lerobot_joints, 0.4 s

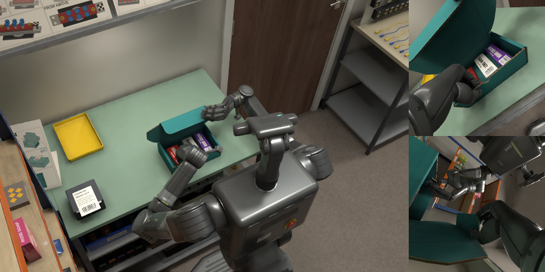R joints 42 15 -12 60 123 -100 -156, 508 -80 1066, 36 93 4, -90 33 28, 19, tips 17 32 123, 20 66 125, 4 65 124, -12 67 122, -27 69 109. L joints 33 20 -54 119 9 -95 52, 410 36 917, 4 -1 -100, -99 13 -4, 0, tips 15 -40 123, 20 -52 125, 2 -51 124, -12 -49 122, -27 -50 109. Torso joints 358. Base. Camera -487 487 2360, 54 -31 -78, -48 -88 2
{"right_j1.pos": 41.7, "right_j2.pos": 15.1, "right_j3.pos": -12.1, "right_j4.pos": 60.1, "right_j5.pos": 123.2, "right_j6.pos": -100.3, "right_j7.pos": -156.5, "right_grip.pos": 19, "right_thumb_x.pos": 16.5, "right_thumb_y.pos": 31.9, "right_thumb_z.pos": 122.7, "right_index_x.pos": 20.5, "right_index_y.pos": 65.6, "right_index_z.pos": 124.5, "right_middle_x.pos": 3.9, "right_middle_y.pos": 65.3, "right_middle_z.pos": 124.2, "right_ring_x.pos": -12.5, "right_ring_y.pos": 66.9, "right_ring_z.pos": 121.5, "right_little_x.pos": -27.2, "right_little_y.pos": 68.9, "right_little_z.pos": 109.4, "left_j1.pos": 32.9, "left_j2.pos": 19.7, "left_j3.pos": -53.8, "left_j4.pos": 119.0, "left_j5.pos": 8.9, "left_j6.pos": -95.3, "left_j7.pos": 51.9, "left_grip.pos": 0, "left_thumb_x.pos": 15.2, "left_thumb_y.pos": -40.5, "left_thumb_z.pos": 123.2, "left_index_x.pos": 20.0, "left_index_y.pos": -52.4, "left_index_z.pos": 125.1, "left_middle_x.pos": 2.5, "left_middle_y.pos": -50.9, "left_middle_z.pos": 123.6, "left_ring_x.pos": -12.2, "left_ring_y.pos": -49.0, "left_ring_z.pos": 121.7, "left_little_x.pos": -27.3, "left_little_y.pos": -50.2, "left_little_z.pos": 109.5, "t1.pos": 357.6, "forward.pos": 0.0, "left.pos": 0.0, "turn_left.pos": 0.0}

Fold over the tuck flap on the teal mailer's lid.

{"right_j1.pos": 38.3, "right_j2.pos": 16.6, "right_j3.pos": -11.8, "right_j4.pos": 67.5, "right_j5.pos": 116.0, "right_j6.pos": -95.2, "right_j7.pos": -165.5, "right_grip.pos": 0, "right_thumb_x.pos": 17.8, "right_thumb_y.pos": 57.0, "right_thumb_z.pos": 113.9, "right_index_x.pos": 20.4, "right_index_y.pos": 47.4, "right_index_z.pos": 118.3, "right_middle_x.pos": 3.9, "right_middle_y.pos": 57.8, "right_middle_z.pos": 122.3, "right_ring_x.pos": -12.5, "right_ring_y.pos": 60.9, "right_ring_z.pos": 121.5, "right_little_x.pos": -27.3, "right_little_y.pos": 62.9, "right_little_z.pos": 109.4, "left_j1.pos": 32.2, "left_j2.pos": 19.9, "left_j3.pos": -54.2, "left_j4.pos": 118.2, "left_j5.pos": 8.7, "left_j6.pos": -94.5, "left_j7.pos": 52.1, "left_grip.pos": 0, "left_thumb_x.pos": 21.1, "left_thumb_y.pos": -79.2, "left_thumb_z.pos": 100.2, "left_index_x.pos": 19.4, "left_index_y.pos": -30.1, "left_index_z.pos": 113.9, "left_middle_x.pos": 4.3, "left_middle_y.pos": -42.3, "left_middle_z.pos": 118.8, "left_ring_x.pos": -11.2, "left_ring_y.pos": -43.5, "left_ring_z.pos": 119.3, "left_little_x.pos": -27.2, "left_little_y.pos": -50.2, "left_little_z.pos": 109.5, "t1.pos": 357.3, "forward.pos": 0.1, "left.pos": 0.0, "turn_left.pos": 0.0}
